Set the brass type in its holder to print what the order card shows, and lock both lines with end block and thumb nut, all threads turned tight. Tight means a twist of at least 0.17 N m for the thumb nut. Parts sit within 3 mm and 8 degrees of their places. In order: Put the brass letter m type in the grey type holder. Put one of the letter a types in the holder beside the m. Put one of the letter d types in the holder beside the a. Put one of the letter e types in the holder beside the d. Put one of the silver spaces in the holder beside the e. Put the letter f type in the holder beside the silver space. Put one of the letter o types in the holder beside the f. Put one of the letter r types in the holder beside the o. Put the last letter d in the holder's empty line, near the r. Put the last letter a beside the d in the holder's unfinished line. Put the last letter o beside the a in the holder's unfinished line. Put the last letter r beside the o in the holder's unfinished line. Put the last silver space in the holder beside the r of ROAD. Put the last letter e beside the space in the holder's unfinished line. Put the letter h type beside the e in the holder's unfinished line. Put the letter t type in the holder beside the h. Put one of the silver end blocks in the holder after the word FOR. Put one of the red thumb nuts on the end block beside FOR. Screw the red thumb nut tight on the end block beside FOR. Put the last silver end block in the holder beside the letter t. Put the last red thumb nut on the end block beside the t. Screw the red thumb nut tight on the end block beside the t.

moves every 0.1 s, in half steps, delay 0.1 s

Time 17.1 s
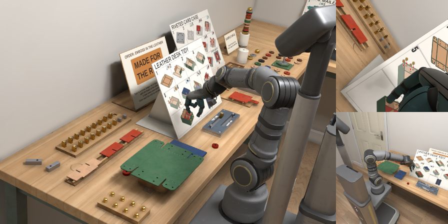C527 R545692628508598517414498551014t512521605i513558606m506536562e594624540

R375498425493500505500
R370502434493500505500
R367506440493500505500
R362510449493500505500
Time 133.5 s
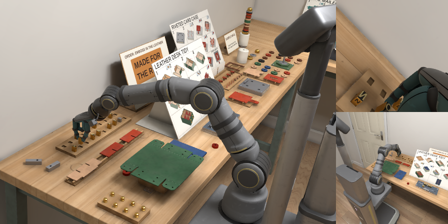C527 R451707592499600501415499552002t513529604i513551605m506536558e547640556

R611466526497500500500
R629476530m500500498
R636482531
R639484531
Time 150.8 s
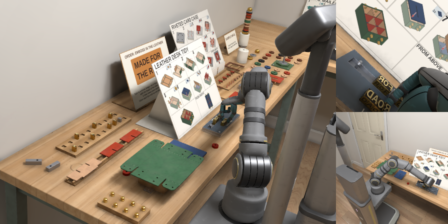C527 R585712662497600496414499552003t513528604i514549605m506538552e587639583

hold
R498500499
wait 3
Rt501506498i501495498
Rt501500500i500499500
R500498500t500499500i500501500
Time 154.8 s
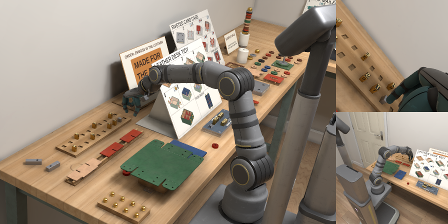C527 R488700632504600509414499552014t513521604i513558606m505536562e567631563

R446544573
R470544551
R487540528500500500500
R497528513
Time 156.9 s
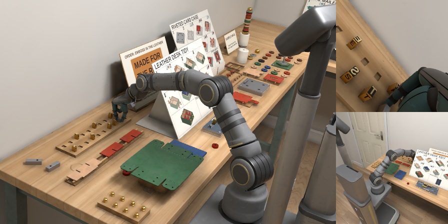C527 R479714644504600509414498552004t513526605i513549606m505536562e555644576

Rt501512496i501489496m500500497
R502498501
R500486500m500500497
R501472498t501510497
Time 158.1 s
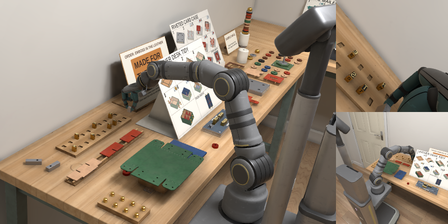C527 R490696635504599510416498553003t513527604i513549605m505537555e566632565

R619446433498506499500
R624452443m500501499
R632462462
R636472482497500500500
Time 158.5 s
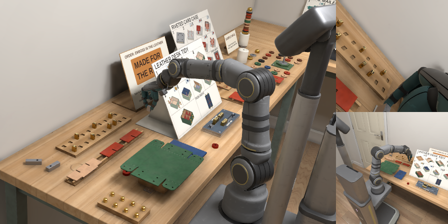C527 R509687624504599510418498557003t513527604i513549605m505537553e580624549

R636488513496498499500
R632504539494498500500
R625520566
R617532581496498502500
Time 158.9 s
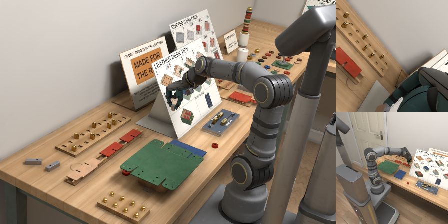C527 R530684624504600509417498556004t513527604i513549605m505538553e589623540

R611538589
R608540592497500500500
R608540592497498500500
R608540592497496500500
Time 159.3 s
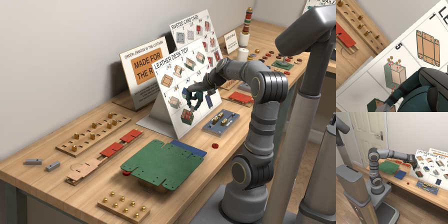C527 R549689637503600507417498555004t513527604i513549605m505538553e586624547

R610540590494494495500
R609540587490492487500
R606538585486494480500
R603538579484496479500
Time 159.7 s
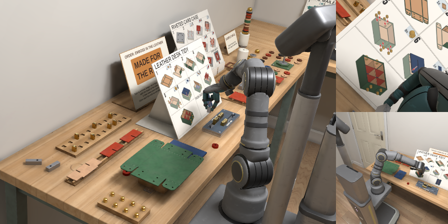C527 R566696651505600503415502553004t513527604i513549605m505538553e582628563

R592534568486500480500
R577534555489500485500
R553532537493500489500
R532532521
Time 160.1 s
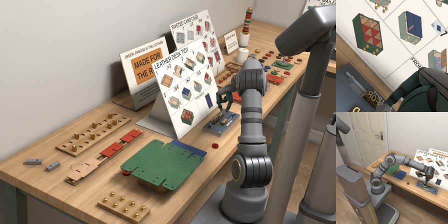C527 R582701662515599495415516551004t513527604i513549605m505538553e582636579

R512522510
hold
R499504502
hold
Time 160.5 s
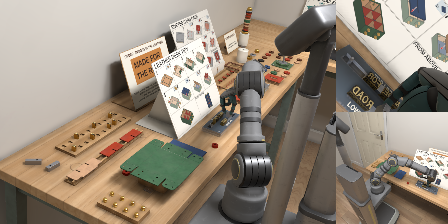C527 R586706665518598494416519550004t513527604i513549605m505538553e583640583

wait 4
R498498499
hold
hold
hold
R497510500497502500500
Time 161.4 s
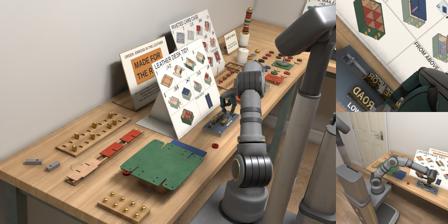C527 R586706665518598494416519551004t513527604i513549605m505538553e583639583

R497520500496502502500
R497528500
R499526502
R496520502499500502500
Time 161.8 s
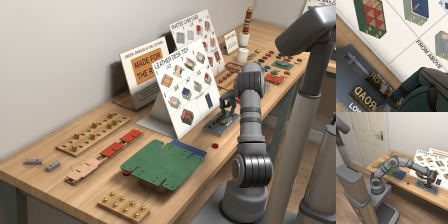C527 R586708665517598492416519551004t513527604i513549605m505538553e583640584

R495514503
R492508504t502511497
R493504502502500501500
R496502499506500508500
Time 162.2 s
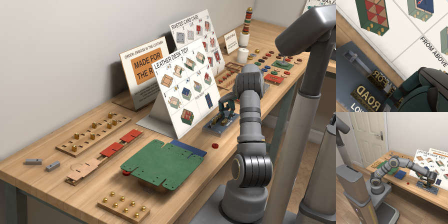C527 R585711665517598491416519551004t513527604i513549605m505538553e583641585

R500504497510500516500
R505504494513500524500
R506504492514500527500
R505502491510500522500
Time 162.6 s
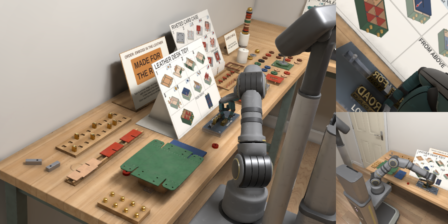C527 R585712665510599496415511551004t513526604i513548605m505538553e584640584

R501502493508500515500
R500500494
hold
hold
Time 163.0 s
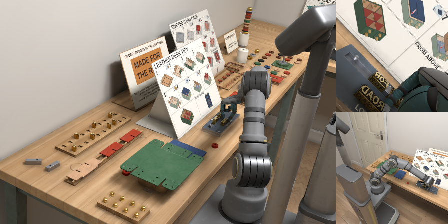C527 R586712664500600501414499552004t513527604i513548605m505538553e587639583

hold
Rt502509498i501493498
R497498500t500503499i500498499
Rt500499500i500501500
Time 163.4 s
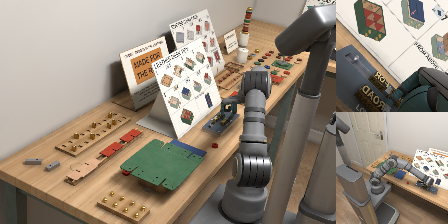C527 R586712664499600501414499552004t513527604i513549606m505538553e587639583

Rt500498500
Rt501498500i500501500
R500498500t501498500i500502500
Rt500495500i499507500m500500501
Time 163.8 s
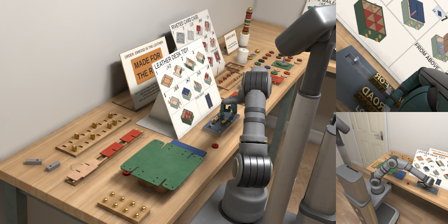C527 R585712664499600501414499552007t513524605i513550606m505538553e587639583

R500498500t500495500i500507500m500500503
R500490500t500497500m500499503
R498480499t499500500m500499506
R491464492t500501500
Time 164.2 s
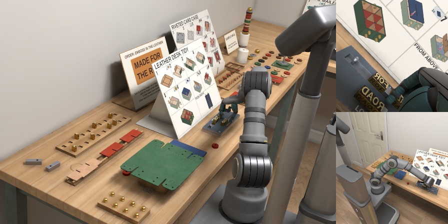C527 R586711664499600501414499552015t513520605i513557606m505537556e587639582

R481452482m500500503
R460450461m500500502
R440452441m500500502
R418458420
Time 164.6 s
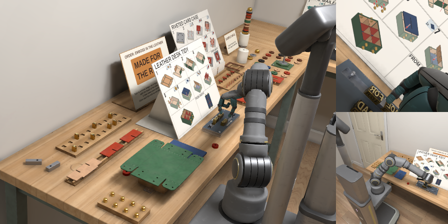C527 R582704660499600502414499552014t513521605i513558606m505536560e586636578

R407460408m500500502
R400462402
R397464399
R395464401
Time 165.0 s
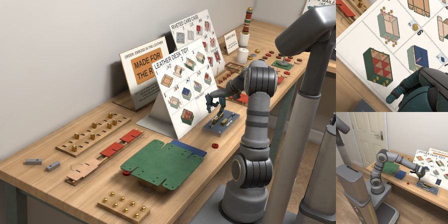C527 R568698646500600502415499552014t513521605i513558606m505536562e584627563

R394464402
R390466407
R386470412
R380474419
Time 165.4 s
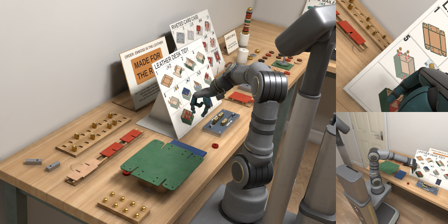C527 R550692630500600502415499552014t513521605i513558606m505536562e587624546

R373480427
R367488440500500503500
R361498453
R358506469
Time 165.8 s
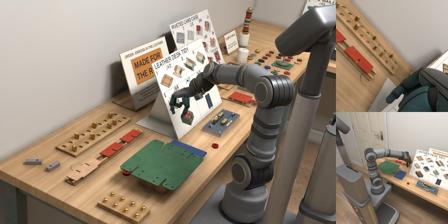C527 R530689619499600502415499552014t513521605i513558606m505536562e589623540

R354514484
R354520497
R353526507499500502500
R355530516
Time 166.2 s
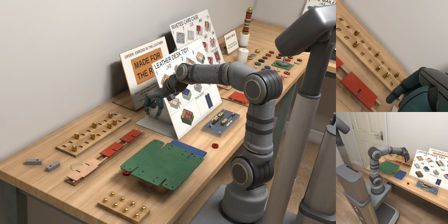C527 R507691616499600502415498552014t513521605i513558606m505536562e582624546

R356534525
R358538529
R361540534500500500500
R364540537
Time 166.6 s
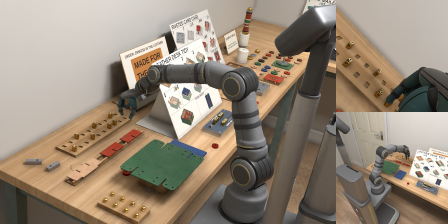C527 R484697620499600501415499552014t513521605i513558606m505536562e569629559

R371540538
R389540535
R410538529
R441538521
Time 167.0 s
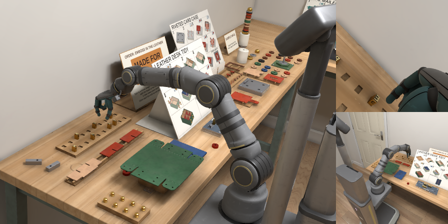C527 R464703625500600500415500552014t513521605i513558606m505536562e552641568

R466536516
R485526508
hold
hold
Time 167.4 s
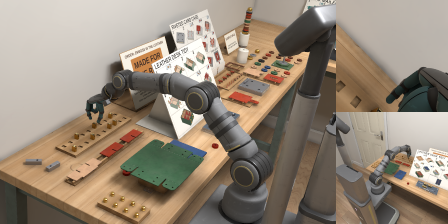C527 R457708627499600501415499552014t513521605i513558606m505536562e545649571

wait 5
R502498501
hold
hold
R502516501t500505500i500494500
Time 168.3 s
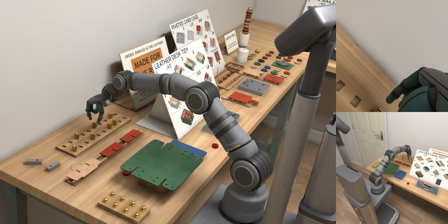C527 R458708627499600501415499552014t513521605i513558606m505536562e545649571

R502530501
R502532501t500505500i500494500
R502522501t500505500i500494500
Rt500504500i501494500
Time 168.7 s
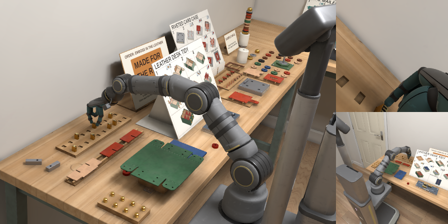C527 R458712627499600501415499552006t513526605i513552606m505536562e545650572

Rt500501500
R500502500t500504499i501494498m500500499
Rt500509497i501491496m500500498
Rt501512496i501489495m500500497
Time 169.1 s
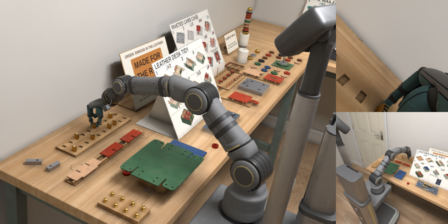C527 R458713627499600501415499552004t513526605i514549606m505536562e545650572

R500498500m500500497
R500486500t501512496i502489496m500500497
R500472500m500500497
R506450500
R517434496m500500497
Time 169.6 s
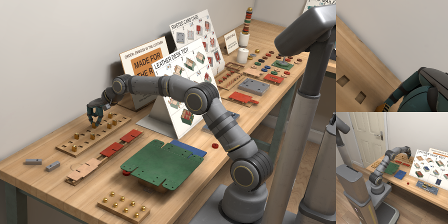C527 R458711627499600501415499552003t513527604i513549605m506537558e545650572

R547430485
R581436472
R612446464t502511497m500500498
R631454459
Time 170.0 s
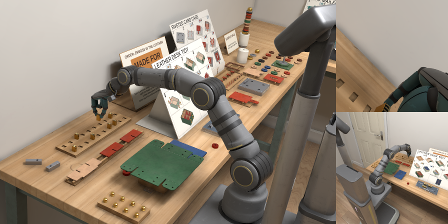C527 R463701625499600501415498552003t513527604i513549605m506537555e551642569

R640460461498498499500
R643462461t501512496m500501499
R645464468
R645468474
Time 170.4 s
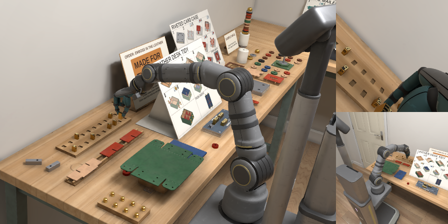C527 R485694619498600501414498552003t513527604i513549605m506537554e568629559

R649472485498500499500
R650476493
R650482506497500500500
R649488519
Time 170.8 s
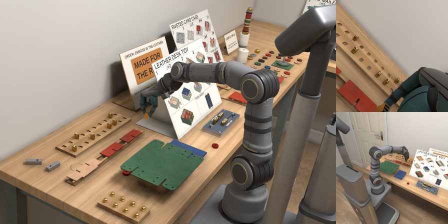C527 R508689616498600501414498551003t513527604i513549605m506538553e582624546

R646494535496500499500
R642502549
R636510565497500500500
R628516577497502500500
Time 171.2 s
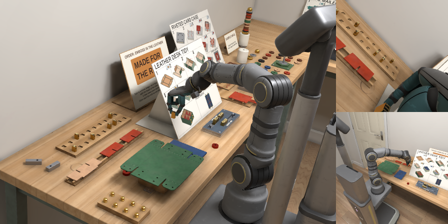C527 R532688620498600500414498551003t513527604i513549605m506538553e588623540

R622522588497502500500
R617526594497502500500
R612530600497500500500
R608532605497500500500
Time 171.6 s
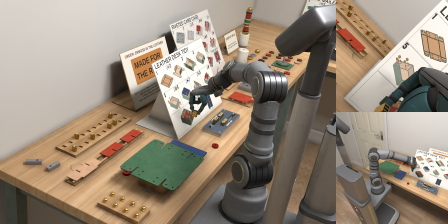C527 R552691633497600498415499552003t513527604i513549605m506538553e587624548

R604534606494500495500e493536614
R601534607490500487500
R598534604487500481500
R593532600485500477500
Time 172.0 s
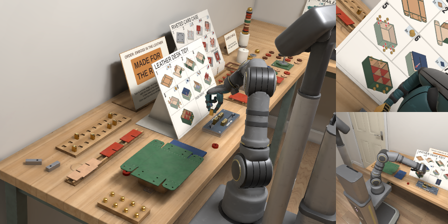C527 R569696649499600495415502552003t513527604i513549605m506538553e584629566

R584530587486500480500
R568528571489500483500
R548528548
R529528530
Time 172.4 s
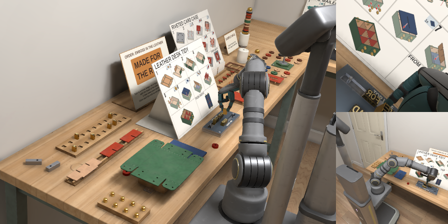C527 R584701664510598486415516551003t513527604i513549605m506538553e586640584

R514520514500500497500
R505512507
hold
hold
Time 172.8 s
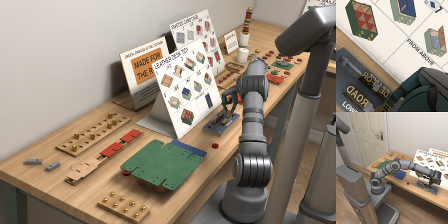C527 R588705668513598485416519550003t513527604i513549605m506538553e587645589

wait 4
R498498499
hold
hold
R497500500
hold
hold
R498510499
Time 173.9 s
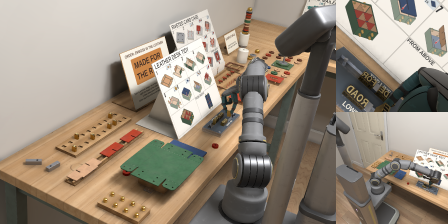C527 R587705668513598485416519550003t513527604i513549605m506538553e587645589

R500520500501500498500
R500526500
R499524502
R496520502
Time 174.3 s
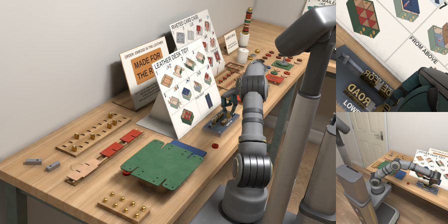C527 R587707668513598485416519551003t513527604i513549605m506538553e587645589

R493514502
R492508504
R492504504502500501500
R497504500505500510500
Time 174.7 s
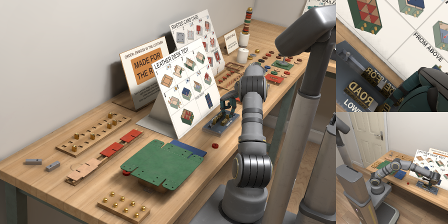C527 R587710668514598485416519551003t513527604i513549605m506538553e587645589

R501504496509500518500
R504506493513500524500t502512497
R506508492515500526500
R505508491513502522500
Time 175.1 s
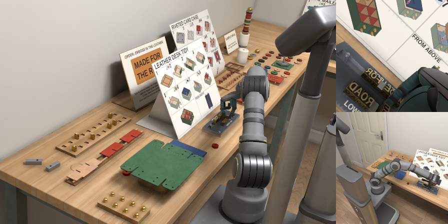C527 R587711668506599489415511551004t513527604i513548605m506538553e588644588

R504504493508502515500
R500502494
hold
hold
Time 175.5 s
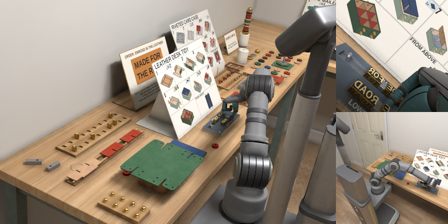C527 R587712667496600495415500552004t513527605i513548605m506538553e591643586

hold
Rt502509497i501492497
R497498500t500503499i500497499
Rt500499500i500501500
Rt500499500i500501500
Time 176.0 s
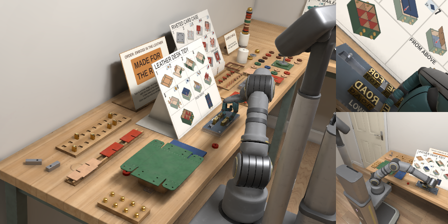C527 R587712667496600495415499552005t513526605i513549605m506538553e591643586

R500498500t500498500i500502500
R500498500t501498500i500502500
Rt501495500i500506500m500500501
R500498500t500495500i500507500m500500503
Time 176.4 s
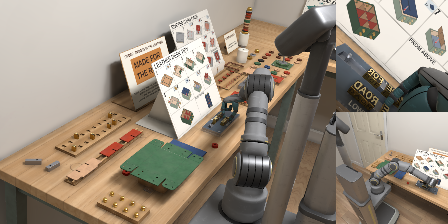C527 R587712667496600495415499552008t513524605i513551605m506538553e591643586

R500490500t499497500m500500504
R498480499t499500500m500500505
R492464494m500500505
R482450485m500499504
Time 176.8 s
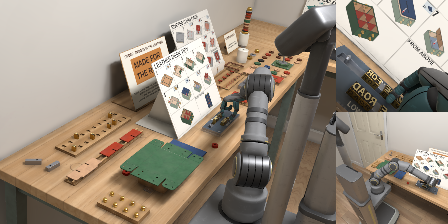C527 R587710666496600495415499552015t513520605i513558605m506537558e591642586

R463444463503500500500m499499503
R441442442504500498500
R422444421m500500501
R409446410504498498500i499500500m500500501
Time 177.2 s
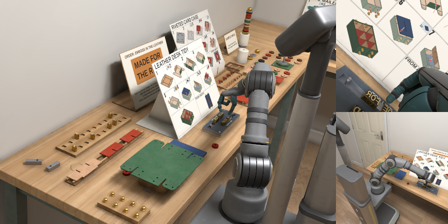C527 R581702661497600497415499552014t512521605i513558605m505536562e589637579

R401448403504498498500
R398448403504498498500
R397450402505498497500
R394450405504498498500
